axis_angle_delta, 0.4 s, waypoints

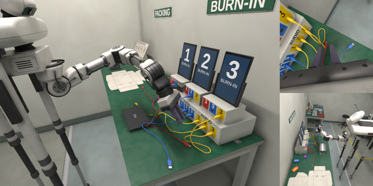R 731 -326 151, 33 -36 -87, -74 -67 0, 21. Base. Camera 457 -784 546, 22 87 -45, 95 -29 -10

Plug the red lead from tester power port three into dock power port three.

position: -1.5 -0.6 -11.0; rotation: -0.05 0.00 -1.00 20.1
